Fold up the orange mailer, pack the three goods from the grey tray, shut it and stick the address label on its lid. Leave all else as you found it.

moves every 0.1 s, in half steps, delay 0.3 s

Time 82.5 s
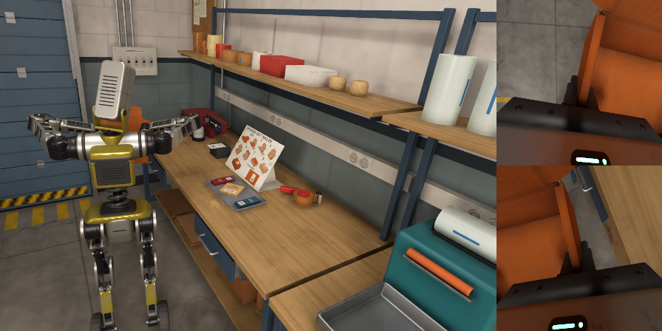C526 R361709723489591541596500527009e439642688 L304709706489591541596500527009e251641653

B519498419
B519498417
B519499417
B519499418
R499498498 B519499420
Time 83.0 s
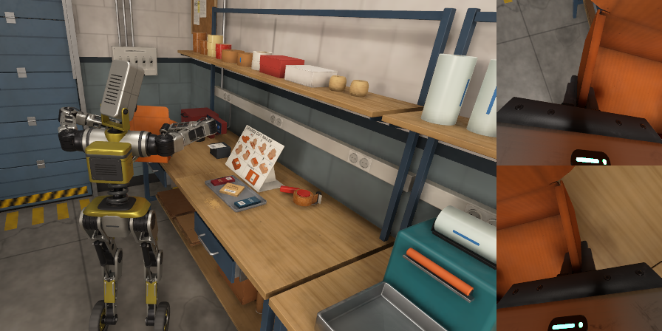C526 R394709726500591542600500500009e457642673 L334709725500591543600500500009e266641685

B518498422
B517499425
B516499429
B516499433
B515499438
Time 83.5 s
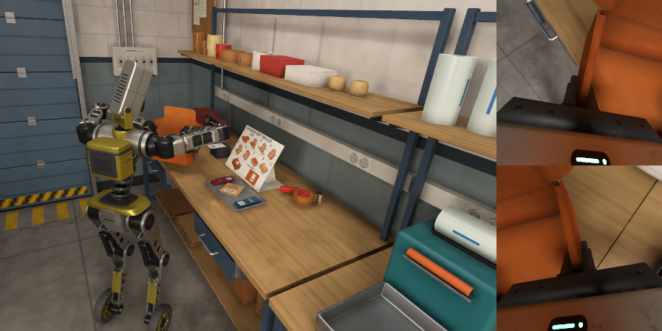C526 R431709718513591540595500469009e475642648 L374709736513591540595500469009e297641718

R500500500 B513499443
B511499450
B510500456
R498500501 L498500501 B509500463
B507500470
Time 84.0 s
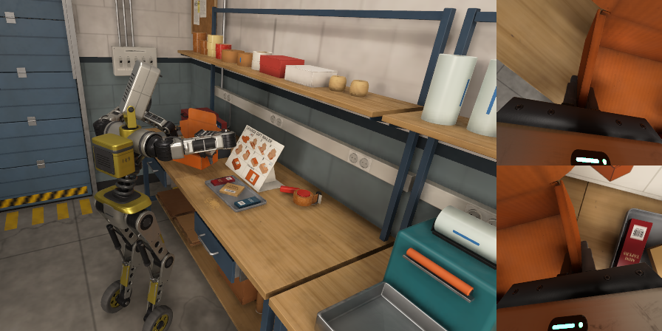C526 R460709702524591535583500445009e484642622 L409709734523591535583500445009e333641739

B505500478
B503500486
R498498501 L498500501 B502500494
hold
hold
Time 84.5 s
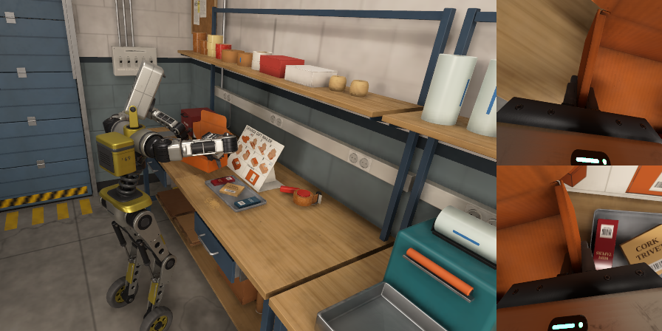C526 R471709693527591532577500436009e485642612 L424709731527591532577500436009e347641744

hold
R500500500 L500498500
hold
hold
R499508530 L499508530
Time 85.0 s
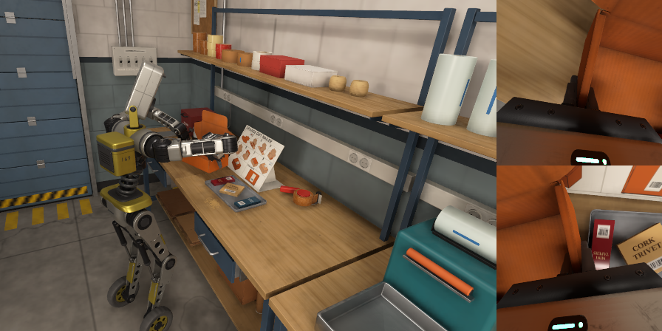C526 R471709693528591532576500435009e485642612 L424709731528591532576500435009e347641744

R496520556 L497518557
R496534562500502500500 L496534562500500500500
R496546549500502500500 L499546551
R499558532 L500558534502500501500
R499562517500502500500 L500562521
R498546507 L501546510502500499500
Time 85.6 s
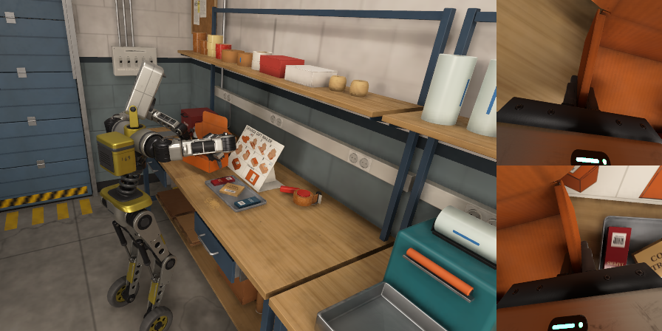C526 R471715704528591532576500435009e483644621 L424715742528591532576500435009e343643745

R499524502502500499521 L501524502500500500521
R500510500500500500500 L500508500500500500500
hold
L498504501
R499496498 L498498501498500501500
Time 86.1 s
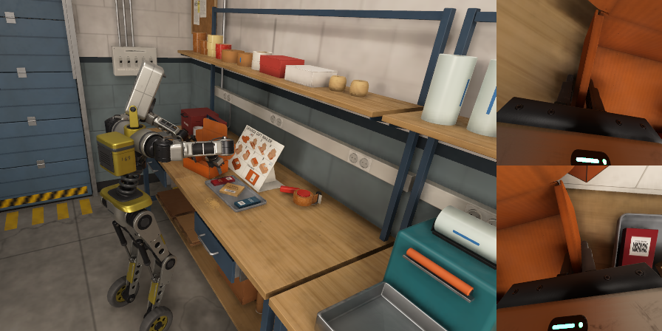C526 R470726707528591532575500434030e481652627 L424726746528591532575500434030e344650745

R499466496494500506500 L501466502494500506500
R496430495485500513500 L503428503487500512500
R496406495480500517500 L501406498480500517500
R496404489478500517500 L494402495476500518500
R509418460485500513500 L476410497474502510500
